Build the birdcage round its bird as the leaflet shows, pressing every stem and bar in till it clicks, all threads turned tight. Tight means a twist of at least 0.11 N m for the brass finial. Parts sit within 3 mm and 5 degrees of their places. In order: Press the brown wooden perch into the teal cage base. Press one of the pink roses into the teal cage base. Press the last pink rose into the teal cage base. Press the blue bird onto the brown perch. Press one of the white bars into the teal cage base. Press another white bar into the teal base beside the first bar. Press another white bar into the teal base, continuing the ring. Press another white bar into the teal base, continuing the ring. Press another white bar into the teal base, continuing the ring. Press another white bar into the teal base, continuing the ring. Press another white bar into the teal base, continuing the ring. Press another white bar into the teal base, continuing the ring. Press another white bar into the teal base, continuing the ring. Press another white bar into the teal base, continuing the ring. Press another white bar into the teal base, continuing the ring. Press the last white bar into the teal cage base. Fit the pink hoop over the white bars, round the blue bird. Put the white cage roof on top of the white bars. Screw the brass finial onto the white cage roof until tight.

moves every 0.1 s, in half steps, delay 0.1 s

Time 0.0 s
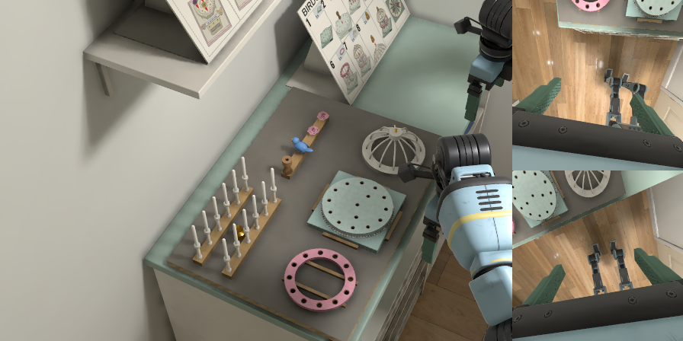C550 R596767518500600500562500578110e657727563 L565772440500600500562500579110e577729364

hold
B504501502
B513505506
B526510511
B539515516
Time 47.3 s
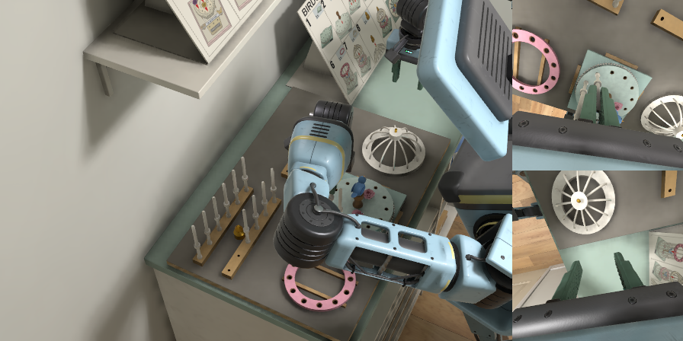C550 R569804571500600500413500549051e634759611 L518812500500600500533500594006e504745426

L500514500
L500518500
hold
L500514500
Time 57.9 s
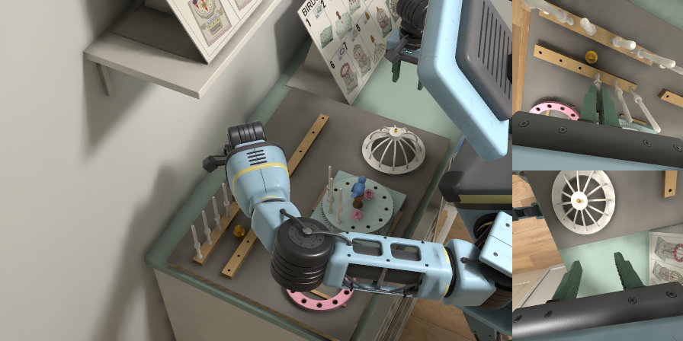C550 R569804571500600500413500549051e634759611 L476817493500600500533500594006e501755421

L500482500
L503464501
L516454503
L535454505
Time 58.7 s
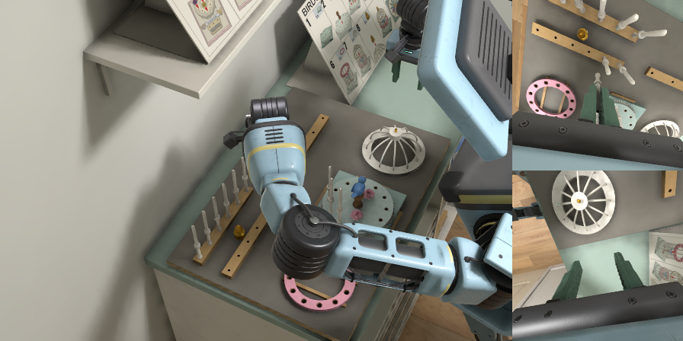C550 R569803571500600500413500549051e634759611 L490804499500600500533500594006e503748422

L579490563e512486555
L581496562e513490561
L583504555e514494554
L583512542e512496544
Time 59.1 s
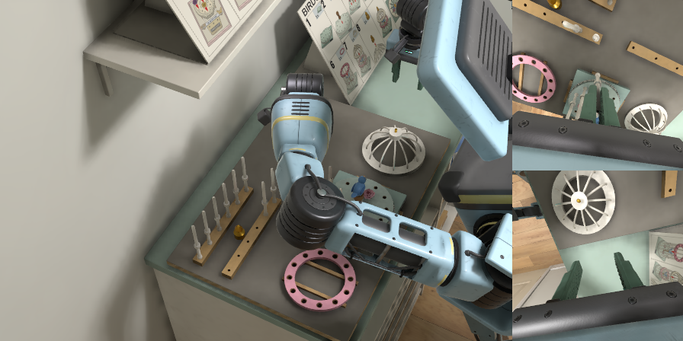C550 R569804571500600500413500549051e634759611 L508802512500600500533500594006e505744434

L570516521e509496529
L554520504e504498511
L532522496
L514522498
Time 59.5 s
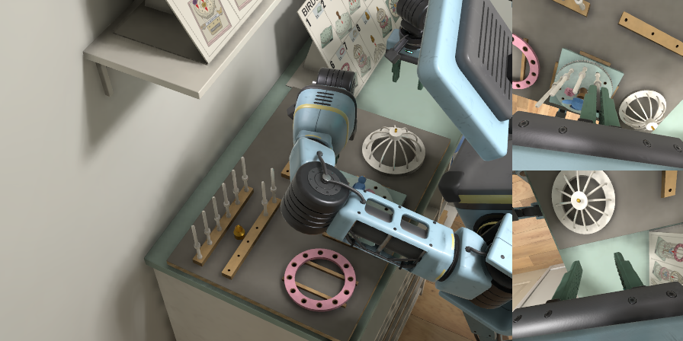C550 R569803571500600500413500549051e634759611 L521806516500600500533500594006e508743441

L502516499
hold
hold
hold
L500506500
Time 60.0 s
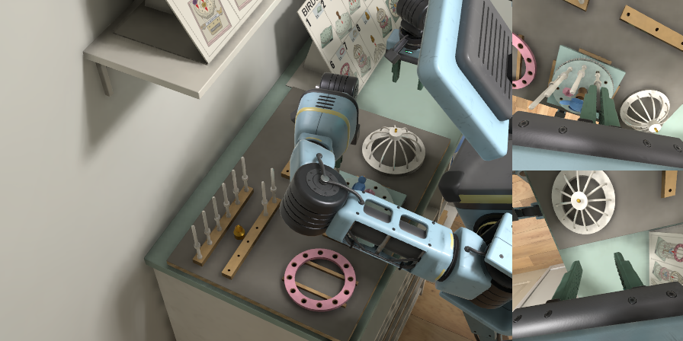C550 R569804571500600500413500549051e634759611 L522808516500600500533500594006e507744441

L499514498
L499518498
L500516500
L500516500
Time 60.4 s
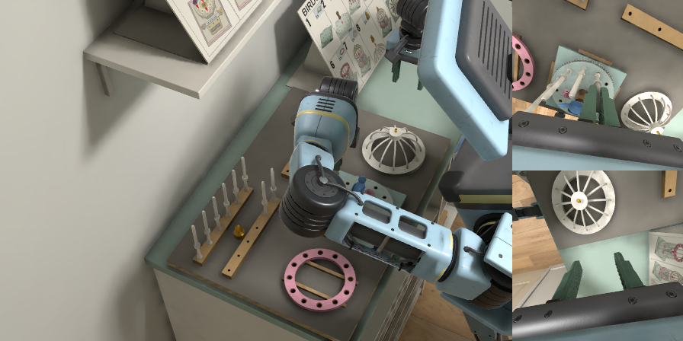C550 R569804571500600500413500549051e634759611 L522811515500600500533500594006e507745441

L500518500
L500514500
L500514500
hold
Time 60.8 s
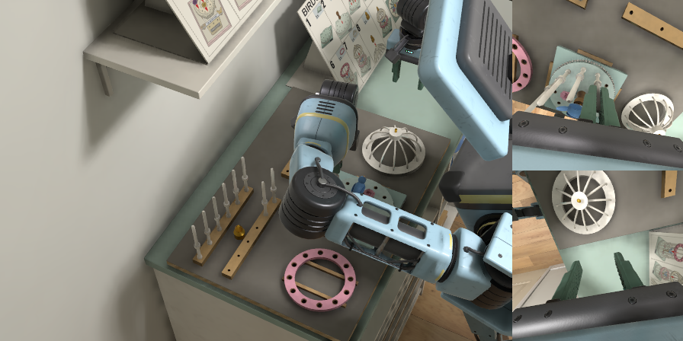C550 R569803571500600500413500549051e634759611 L522813516500600500533500594006e506747441

hold
L500504500500500500500
L500496500
L500494500
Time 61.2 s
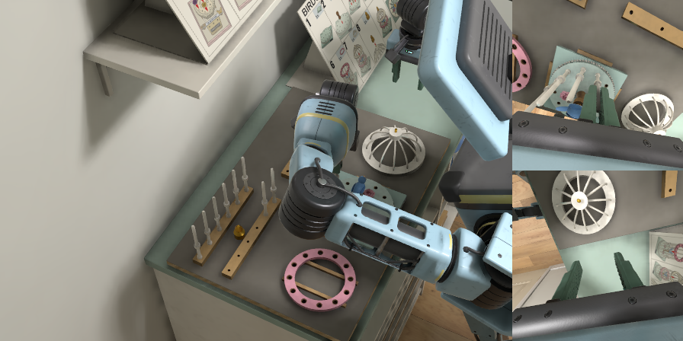C550 R569804571500600500413500549051e634759611 L522813516500600500533500594006e506747441

hold
L500492500
hold
L500494500500500500511
L500496500
L500498500
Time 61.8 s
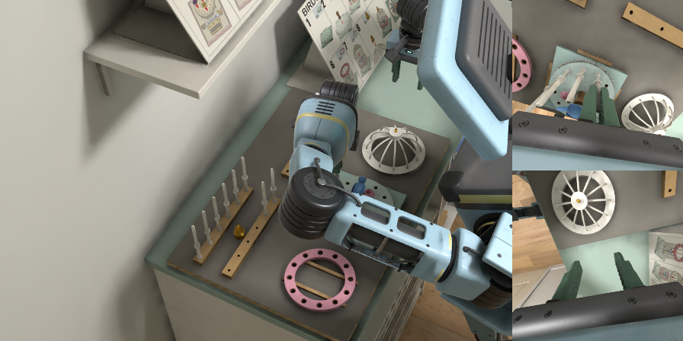C550 R568803571500600500413500549051e634759611 L522813516500600500533500594010e506747441

hold
L500498500
L499478498
L497456499e507476496
L489436499e510466492
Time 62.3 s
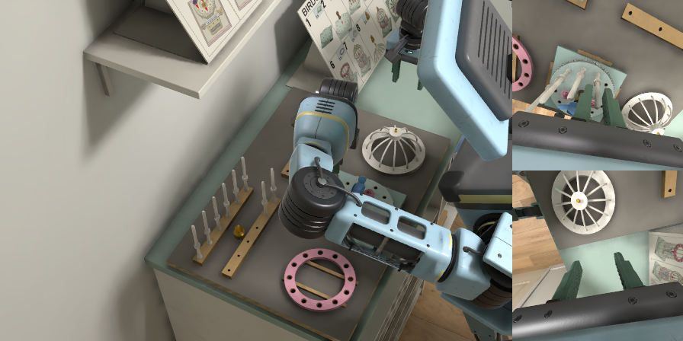C550 R568804571500600500413500549051e634759611 L522811516500600500533500594017e506746441

L478428497e509468489
L458448482e500482473
L441482462500500500507
L435516443
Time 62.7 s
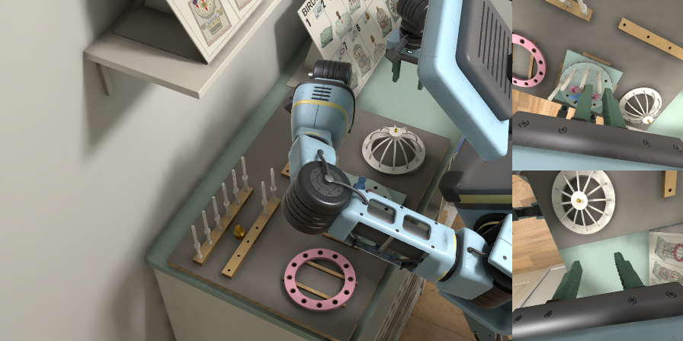C550 R569803571500600500413500549051e634759611 L517797514500600500533499594017e508740438

L435538431
L428548441e483530440
L416548462e489526466
L410544489
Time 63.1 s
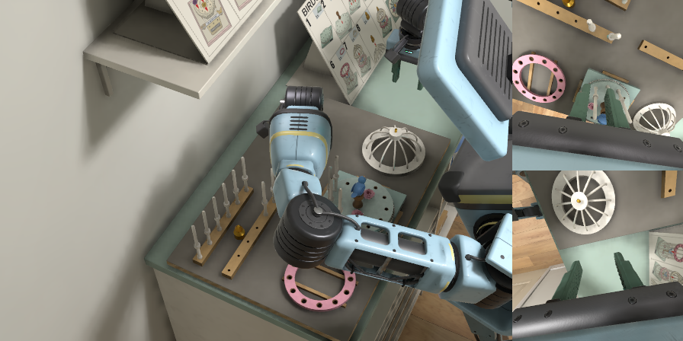C550 R568804571500600500413500549051e634759611 L503804501500600501533499594024e504745424

L408536509
L427528515
L451522516
L476526510
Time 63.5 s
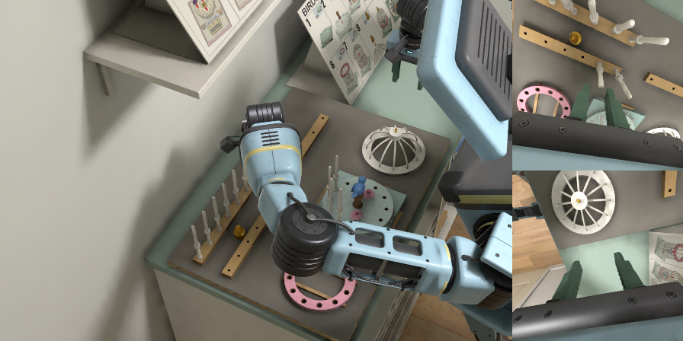C550 R568804571500600500413500549051e634759611 L484812501501600500533499594024e502752426

L493532504
L500522500
hold
hold
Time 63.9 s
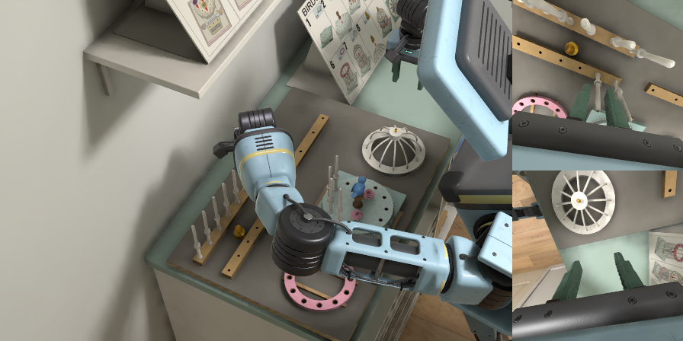C550 R569804571500600500413500549051e634759611 L481817502501600500533500594024e502755428

hold
hold
L500500500500500500476
hold
hold
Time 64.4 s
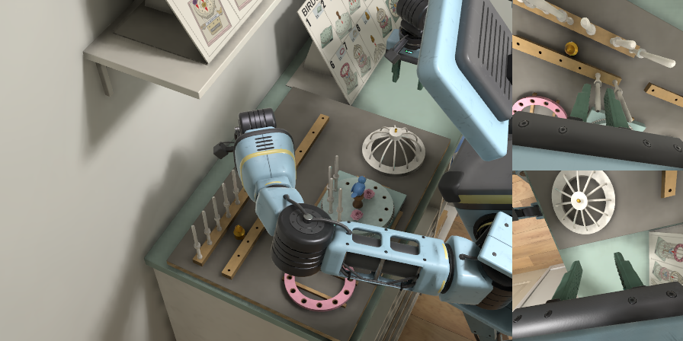C550 R569804571500600500413500549051e634759611 L481817502500600500533500594015e502755428

hold
L500490500
L498472501
L509458503e506472500
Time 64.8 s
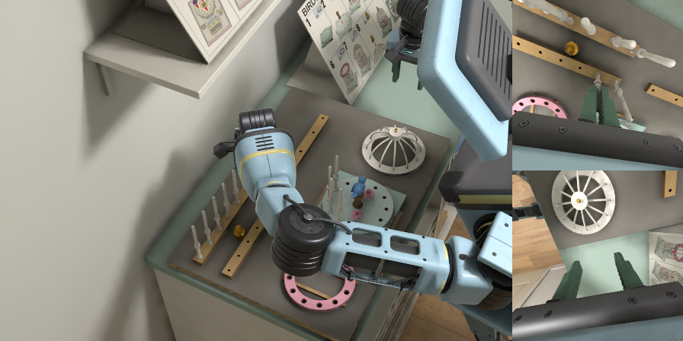C550 R569804571500600500413500549051e634759611 L481817502500600500533500594006e502755428

L529452505
L551456515
L571466532
L585476548
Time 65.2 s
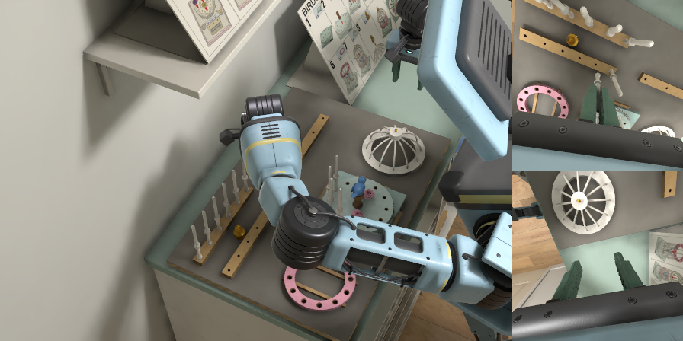C550 R569804571500600500413500549051e634759611 L487807504500600501533499594006e503749428

L586484558e515482554
L585492561e519482559
L585498561e522484562
L586502552
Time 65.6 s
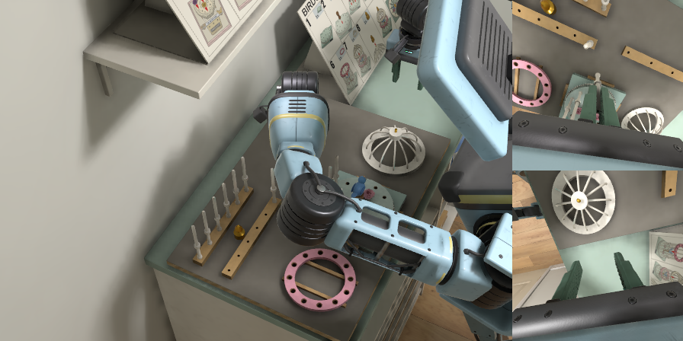C550 R569804571500600500413500549051e634760611 L505803515500600500533500594006e506745439

L590506536
L582510511
L565510487
L541514478
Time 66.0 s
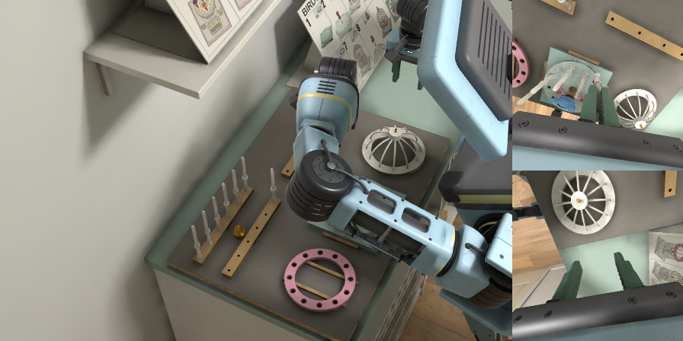C550 R569804571500600500413500549051e634759611 L524805523500600500533500594006e510743448

L518520486
L504518494
hold
L500502500
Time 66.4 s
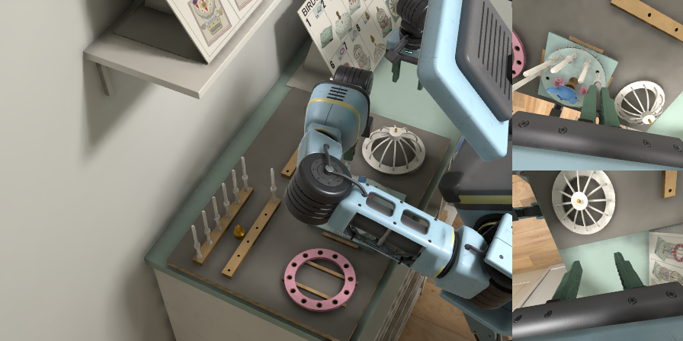C550 R569804571500600500413500549051e634759611 L529808520500600500533500594006e509744447

hold
L500500500
L500504500
L500512500
L500518500
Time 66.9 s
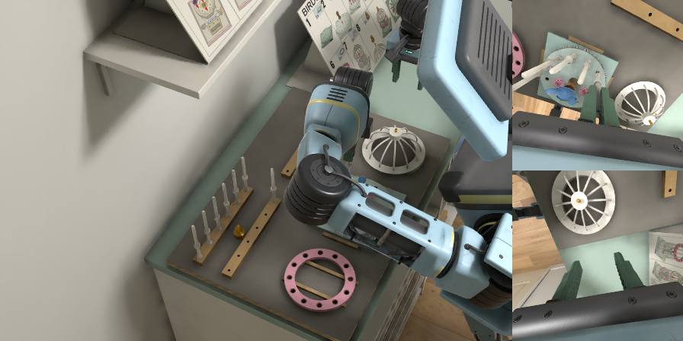C550 R569804571500600500413500549051e634759611 L529809520500600500533500594006e509744447

L500518500e501500502
L500518500e501500502
L500516500
L499516498
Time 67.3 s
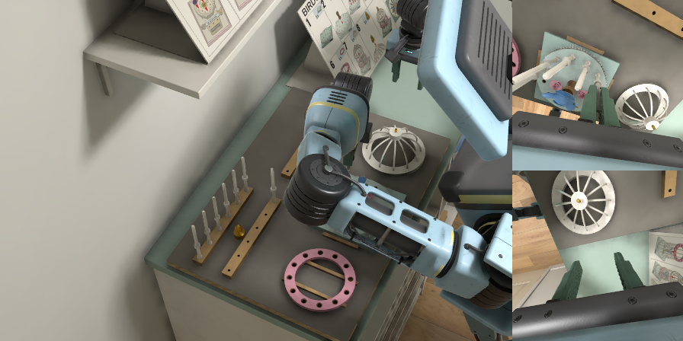C550 R569803571500600500413500549051e634759611 L529813520500600500533500594006e509745447

L499516498
L500518500
hold
L500510500
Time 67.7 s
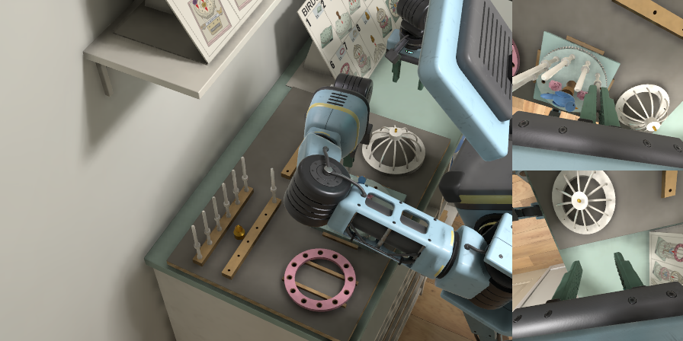C550 R569803571500600500413500549051e634759611 L529813520500600500533500594006e509746447

L500502500
L500496500
hold
L500496500
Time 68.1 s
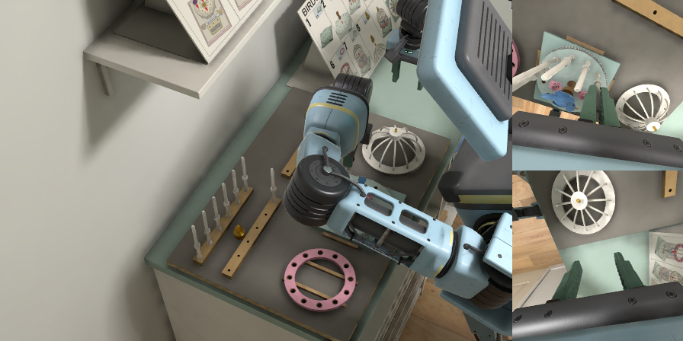C550 R568804571500600500413500549051e634759611 L529813520500600500533500594006e509746447

hold
hold
L500498500500500500511
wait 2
L500496500
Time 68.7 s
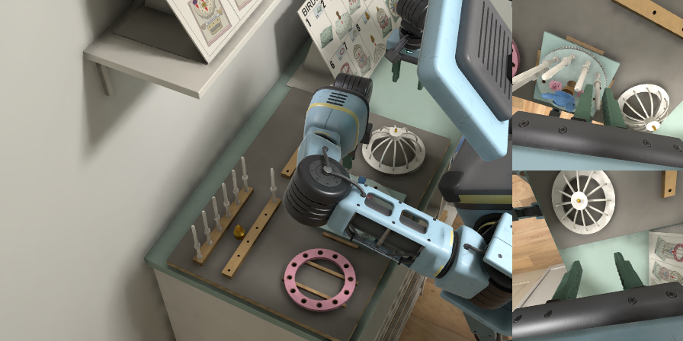C550 R569803571500600500413500549051e634759611 L529813520500600500533500594017e509746447

L500480500
L497456499
L491430499
L482416495
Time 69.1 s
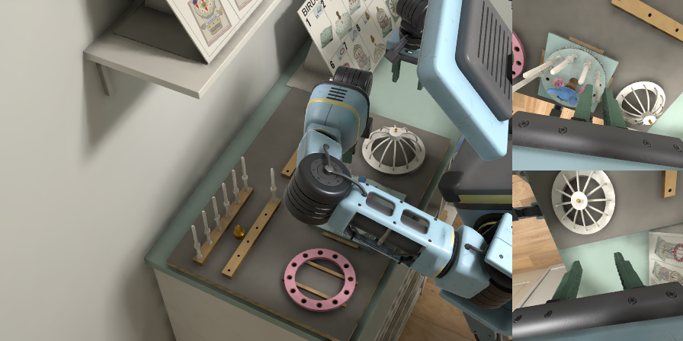C550 R569804571500600500413500549051e634759611 L529806520500600500533500594017e509744446

L459430490e506468479
L432452484500500500507
L409480479
L398500478
